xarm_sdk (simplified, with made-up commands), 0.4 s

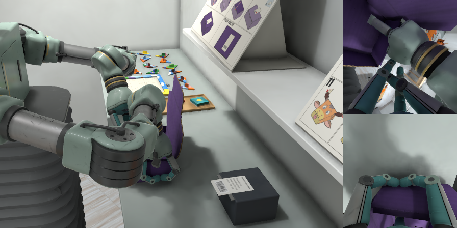R 472 -123 771, 14 -2 -99, -84 53 -13, 10, tips 0 -10 129, 8 3 128, -18 10 131. L 406 -114 893, 24 -64 -73, 82 -26 51, 29, tips 0 -33 130, 13 -12 156, -15 -8 155. Base. Camera 381 -949 1386, 13 89 -44, 99 -14 1
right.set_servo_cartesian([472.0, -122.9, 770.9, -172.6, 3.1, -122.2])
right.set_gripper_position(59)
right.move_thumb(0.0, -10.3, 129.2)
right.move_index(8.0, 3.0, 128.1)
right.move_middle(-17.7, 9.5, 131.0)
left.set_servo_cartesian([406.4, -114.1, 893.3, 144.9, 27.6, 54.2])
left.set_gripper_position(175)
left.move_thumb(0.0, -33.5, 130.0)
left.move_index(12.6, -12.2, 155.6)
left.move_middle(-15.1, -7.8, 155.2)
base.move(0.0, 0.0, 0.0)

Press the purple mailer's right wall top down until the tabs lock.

right.set_servo_cartesian([470.3, -118.1, 769.2, -175.3, 8.3, -121.0])
right.set_gripper_position(0)
right.move_thumb(-1.0, -9.8, 129.4)
right.move_index(3.4, 9.6, 128.3)
right.move_middle(1.7, -1.0, 113.5)
left.set_servo_cartesian([406.4, -113.9, 893.3, 144.9, 27.6, 54.2])
left.set_gripper_position(177)
left.move_index(12.6, -12.0, 155.6)
left.move_middle(-14.8, -8.6, 155.3)
